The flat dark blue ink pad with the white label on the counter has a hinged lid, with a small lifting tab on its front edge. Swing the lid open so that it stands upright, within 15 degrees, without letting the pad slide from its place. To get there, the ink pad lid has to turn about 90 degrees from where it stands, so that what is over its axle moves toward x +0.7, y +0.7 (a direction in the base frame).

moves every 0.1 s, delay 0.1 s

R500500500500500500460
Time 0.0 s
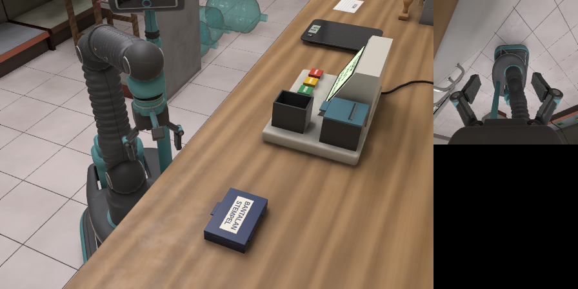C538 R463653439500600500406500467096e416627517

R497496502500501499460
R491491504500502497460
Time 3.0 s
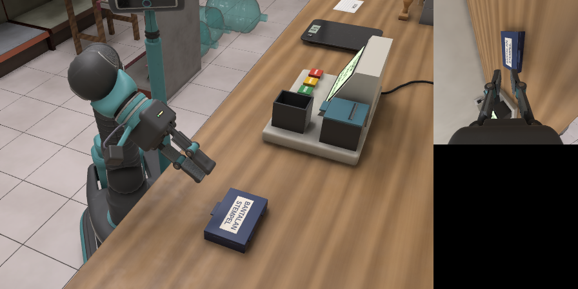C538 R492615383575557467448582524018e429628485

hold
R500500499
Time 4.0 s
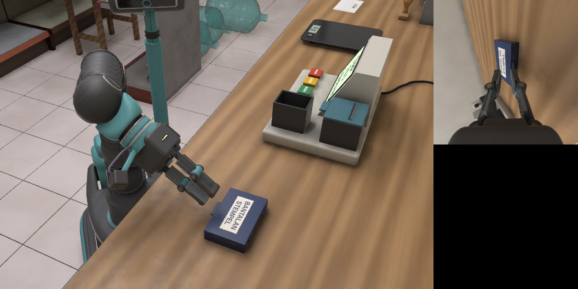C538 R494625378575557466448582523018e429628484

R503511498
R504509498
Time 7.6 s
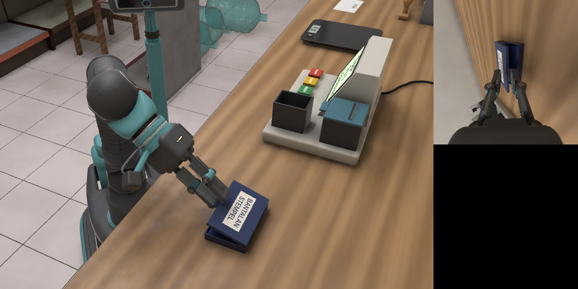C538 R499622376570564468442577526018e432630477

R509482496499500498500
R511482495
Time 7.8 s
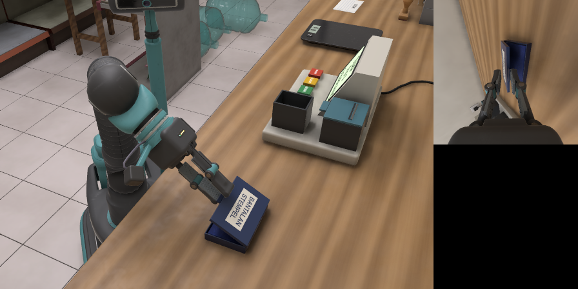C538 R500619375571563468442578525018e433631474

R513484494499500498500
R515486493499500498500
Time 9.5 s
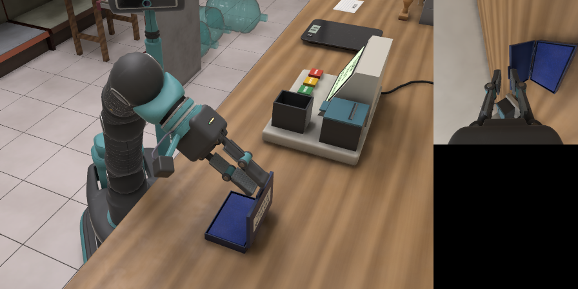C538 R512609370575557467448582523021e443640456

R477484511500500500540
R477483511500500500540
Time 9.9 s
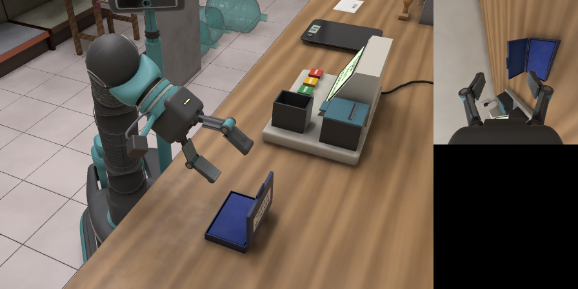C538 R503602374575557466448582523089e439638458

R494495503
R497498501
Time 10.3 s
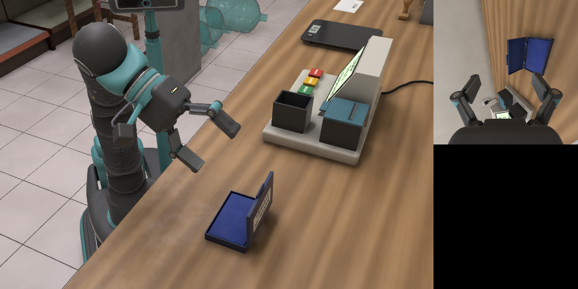C538 R499600375575557466448582523095e438639456

hold
hold
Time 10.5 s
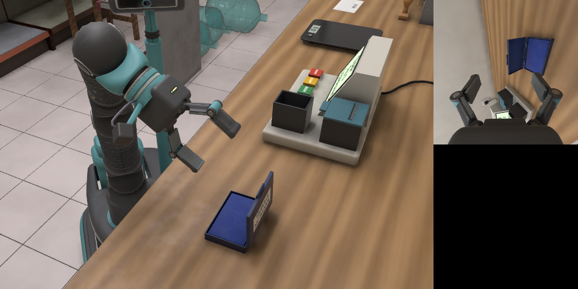C538 R500600375575557466448582523095e438639456

hold
hold
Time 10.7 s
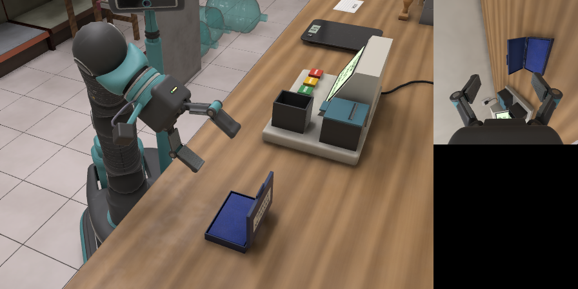C538 R500600375575557466448582523095e438639456

hold
hold
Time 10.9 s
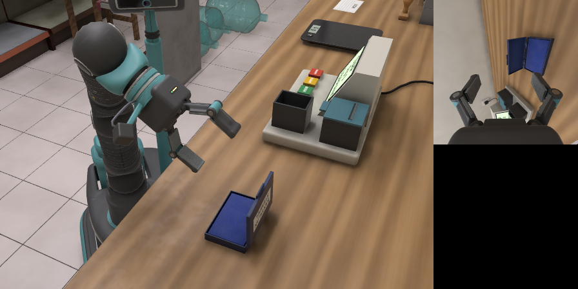C538 R500600375575557466448582523095e438639456

hold
hold
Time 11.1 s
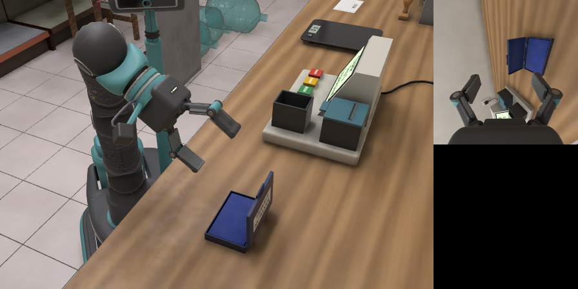C538 R500600375575557466448582523095e438639456

done
